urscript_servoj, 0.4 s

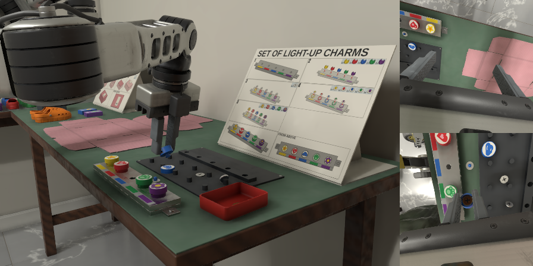R joints 88 60 -83 100 -77 88 -58, 441 -254 872, -4 25 -97, 99 14 0, 22. L joints 119 24 -92 94 -63 98 -109, 403 61 1020, 0 0 -100, 0 100 0, 110. Torso joints 293. Base. Camera 123 -877 1051, 53 82 -22, 84 -55 -3
servoj([1.5428, 1.0553, -1.4465, 1.7387, -1.3473, 1.5400, -1.0206]) # right
rq_move(204) # right
servoj([2.0756, 0.4192, -1.6073, 1.6417, -1.0969, 1.7044, -1.8957]) # left
rq_move(0) # left
set_torso([0.293])
set_base([0.000, 0.000, 0.0000])

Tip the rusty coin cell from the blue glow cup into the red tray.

servoj([1.6090, 0.9293, -1.5702, 1.7172, -1.7130, 1.7017, -1.0346]) # right
rq_move(255) # right
